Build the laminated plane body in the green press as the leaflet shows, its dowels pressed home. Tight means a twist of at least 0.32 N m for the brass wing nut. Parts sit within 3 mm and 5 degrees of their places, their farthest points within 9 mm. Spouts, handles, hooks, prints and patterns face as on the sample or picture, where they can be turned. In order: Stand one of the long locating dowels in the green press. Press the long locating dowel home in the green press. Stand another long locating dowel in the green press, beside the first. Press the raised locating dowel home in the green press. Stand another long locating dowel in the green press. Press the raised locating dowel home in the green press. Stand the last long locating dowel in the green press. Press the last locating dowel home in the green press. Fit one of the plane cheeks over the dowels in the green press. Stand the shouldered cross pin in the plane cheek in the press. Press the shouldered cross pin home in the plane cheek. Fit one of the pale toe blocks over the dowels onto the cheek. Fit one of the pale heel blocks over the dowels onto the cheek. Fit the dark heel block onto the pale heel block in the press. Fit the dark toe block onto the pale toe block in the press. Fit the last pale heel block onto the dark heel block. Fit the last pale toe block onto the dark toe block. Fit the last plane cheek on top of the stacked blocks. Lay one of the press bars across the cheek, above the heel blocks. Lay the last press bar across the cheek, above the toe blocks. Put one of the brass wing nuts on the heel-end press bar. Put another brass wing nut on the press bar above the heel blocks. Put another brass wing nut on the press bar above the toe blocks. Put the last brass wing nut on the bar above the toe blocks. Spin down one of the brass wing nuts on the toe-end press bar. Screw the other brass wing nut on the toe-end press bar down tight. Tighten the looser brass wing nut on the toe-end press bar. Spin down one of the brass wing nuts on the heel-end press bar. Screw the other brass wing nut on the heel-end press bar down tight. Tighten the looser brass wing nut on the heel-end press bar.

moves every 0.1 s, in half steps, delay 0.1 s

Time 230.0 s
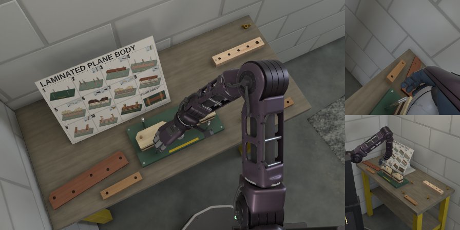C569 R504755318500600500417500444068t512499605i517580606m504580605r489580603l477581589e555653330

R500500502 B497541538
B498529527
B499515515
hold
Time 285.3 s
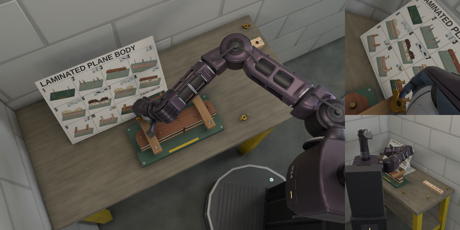C569 R481761348501600499417501556017t513519605i513560606m506536558r491535551l482535546e552698376

Rm500500503r500500502
R501488498r500500502
R501468498l500500501
R513456511500502502500t500498500i500501500
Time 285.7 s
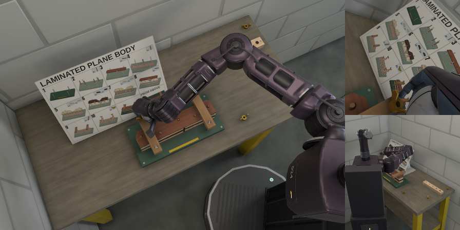C569 R481760348501600499417501556016t513519605i513560606m506536562r491534554l482533549e552698376

R534460533500506500500r500499501e532458530
R554476557500512500500e547460542
R568498572500514500500
R576514581500516500500
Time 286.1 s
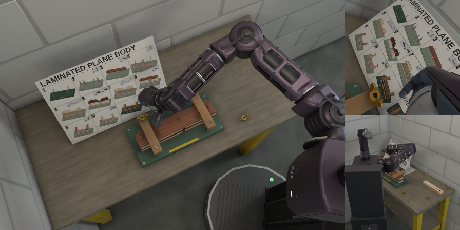C569 R488754357500600499420501561018t513517605i513561606m506536562r491534555l482533550e558691381

R577518583502516500500
R578520580501516498500
R576518579500516498500
R576518581500518500500e587508537
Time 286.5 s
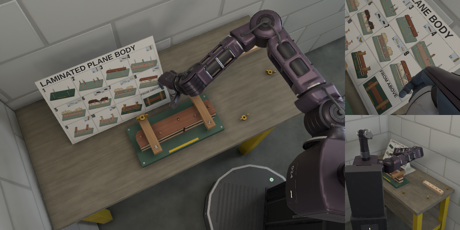C569 R506758376501600499429501570019t513517605i513561606m506536562r491533555l482533550e578694394

R576518581500518500500e585508531
R576518581502516500500e586510525
R576518581502516500500e588514518
R577518583502516500500
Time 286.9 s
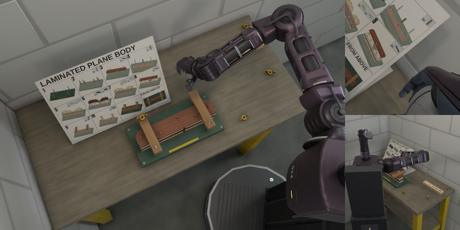C569 R519762391500600500436500577019t513517605i513561606m506536562r491533555l482533550e591696399

R574518581500518500500
R574518581500518500500
R577518583500516500500
R577518583502516500500
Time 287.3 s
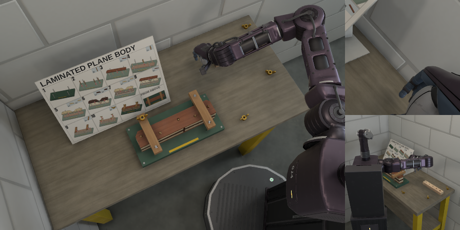C569 R535765408500600499446501584019t513517605i513561606m506536562r491533555l482533550e609698401

R574518581502516500500
R574520581501518498500
R575520583500518500500
R574518581500516500500
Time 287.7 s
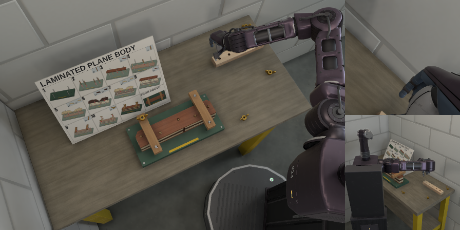C569 R552770427500600500458501591019t513517605i513561606m506536562r491533555l482533550e625700400

R574518581500516500500
R576518581502516500500e531506491
R574518581502518500500
R574518581502518500500
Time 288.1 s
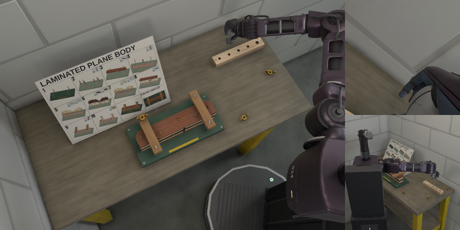C569 R566774442500600500467500594019t513517605i513561606m506536562r491533555l482533550e630700398

R574518581500516500500
R572516578500516500500
R566516573502516500500
R551512558502512500500
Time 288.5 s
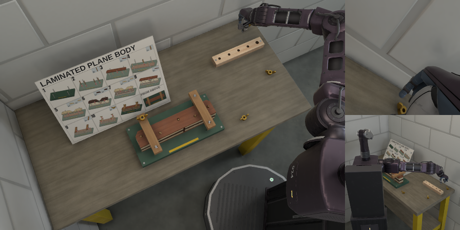C569 R581777459500600499479501598019t513517605i513561606m506536562r491533555l482533550e632700398

R538508540502508500500
R520502524502504500500
R508500508
hold
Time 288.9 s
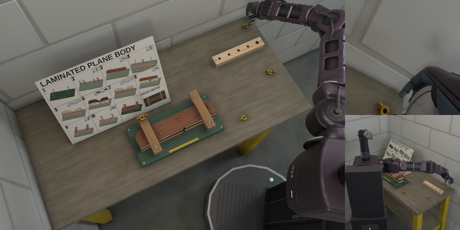C569 R588779467500600500483500599019t513517605i513561606m506536562r491533555l482533550e629700399

R499498496
hold
R500502498
R499516496
R497530497
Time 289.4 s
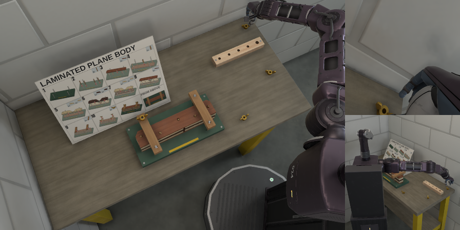C569 R588779467500600500483500599019t513517605i513561606m506536562r491533555l482533550e628700399

R497538497
R498538499500500500500
R499534496
R499528496
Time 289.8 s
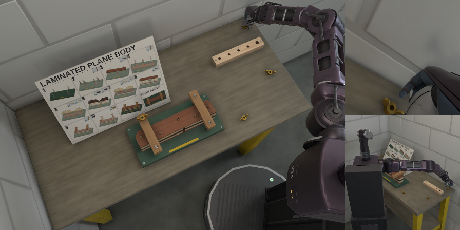C569 R588787468500600500483500599019t513517605i513561606m506536562r491533555l482533550e622701400

hold
R499504496
hold
Rt500506500i500494500
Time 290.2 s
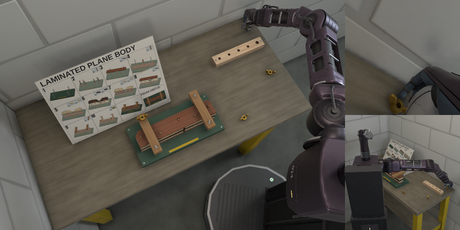C569 R588791468500600500483500599019t513517605i513561606m506536562r491533555l482533550e618702400

hold
Rt500506500i500494500
Rt500505500i500493500
Rt500504500i500493500
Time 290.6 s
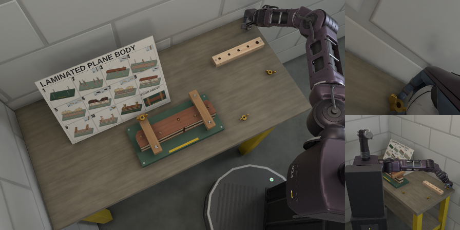C569 R588791468500600500483500599011t513523605i513556606m506536562r491533555l482533550e618702400

Rt500505500i501493500
Rt500503499i501494498
Rt501509497i502489496m500500499r500500498l500500499
Rt501515495i502485494m500500497l501500498
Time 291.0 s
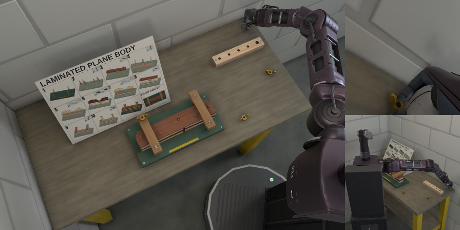C569 R588790468500600500483500599008t513524605i513553607m506536562r491533555l482533550e618702400

Rt501512496i502489496r500500497
Rt500508498i501494498m500500497l501501498
Rm500500497r500500498l501500498
Rr500500498l500500498
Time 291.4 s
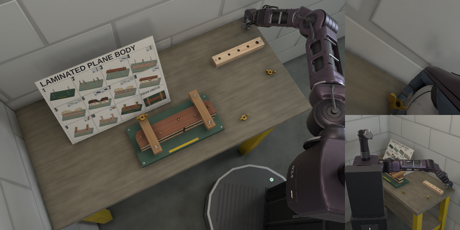C569 R588791468500600500483500599006t513525604i513551605m506536559r491533553l482533548e618702400

Rt501507498m500500497r500500498l500500498
hold
hold
Rm500501499r500501499l500501499
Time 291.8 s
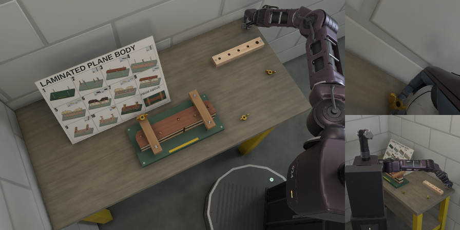C569 R588791467500600500483500599007t513525604i513552605m506536556r492533551l482533545e618702400

hold
R497500495
hold
Rr500501499
Rt501509498i501492498
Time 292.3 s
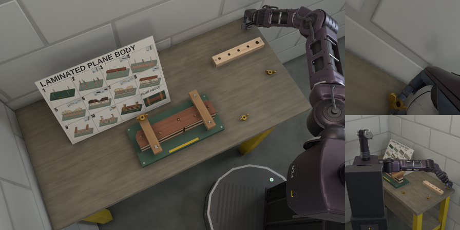C569 R588791467500600500484500599007t513525604i513552605m506537555r492534550l482534545e618702400

Rt501508498
R499496494t501510497i501490497m500500499r500501499l500501499
R497482495t501511497i502489497r500501498
R494462493t501510497i502490497m500500498l500501499
R474448477t501506499i501493498
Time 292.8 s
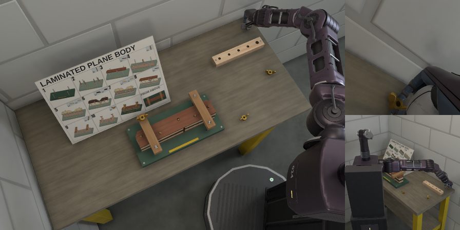C569 R587790467500600500483500599007t513526604i513552606m506537554r492536548l482535544e619702400

R452442462500502500500m499500500r500500501e530482497
R433438452l501499500e516482498
R426438447500502500500t501509498i501492498m500500501
R422438446t501511497i502491497r500500499
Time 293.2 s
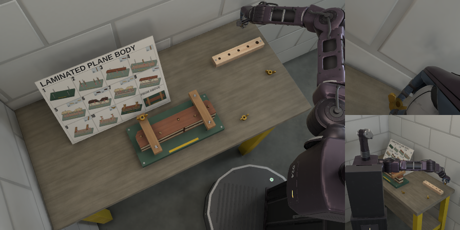C569 R577777460500600500484500599007t513525605i513552606m505537554r492536548l482535544e627698399

R424440446500502500500t501512496i502489496m500500499l500500499
R424440446t501513496i502487496l500501499
R424438446500502500500t501514495i502486495
R429442449i502485495
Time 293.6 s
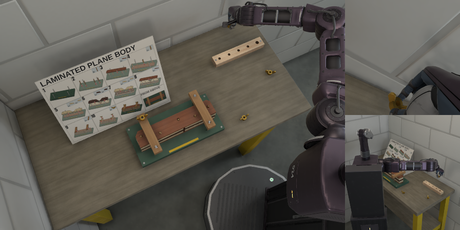C569 R564766451500600500486500599006t513526604i513552605m505537553r492536547l482535543e625698400

R436450453498502500500t501512496i502487495
R451462466t500510497i502489496m500501500
R468474477t500505499i501493498
R485486487i501494498m500500501l500500501
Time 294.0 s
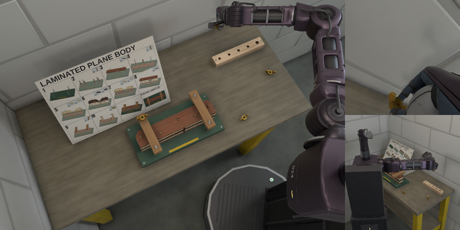C569 R551756442500600500487500599006t513526604i513551605m505537553r492536547l482535543e619697401

Rt500506498r500500501
Rt500507498l500499501
hold
hold
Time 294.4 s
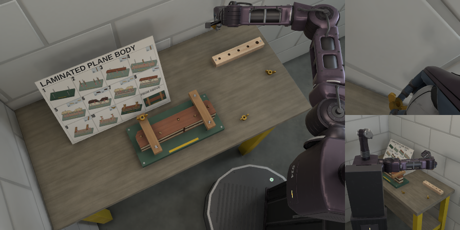C569 R549754440500600500487500599007t513525604i513552605m505537554r492536548l482535543e617697401

hold
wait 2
R500498500
hold
hold
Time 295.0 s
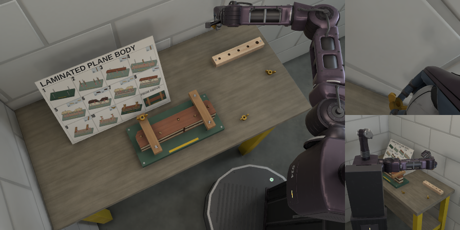C569 R549754441500600500487500599007t513525604i513552605m505537554r492536548l482534544e618697401

hold
B499503503
B494512514
B488525528
R502494489502500500500 B481537542
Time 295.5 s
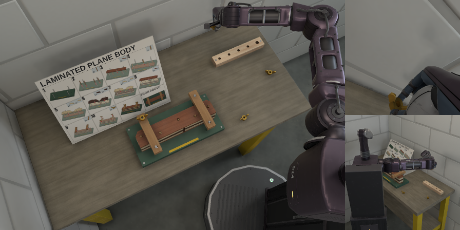C569 R547755439500600499485501599007t513525604i513552605m505537554r492536548l482534544e616697399

B476546552
B473552558
B471554561
B472552560
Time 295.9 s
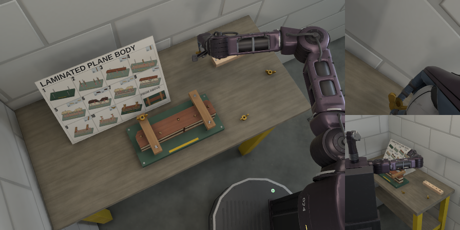C569 R532754405500600500471500596007t513525604i513552605m505537554r492536548l482534544e606697377

B475547555
B479540546
B485529534
B492516519
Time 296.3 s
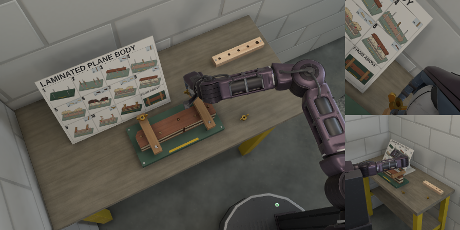C569 R521754368500600500456500590007t513525604i513552605m505537554r492536548l482534544e599697352

hold
hold
hold
hold
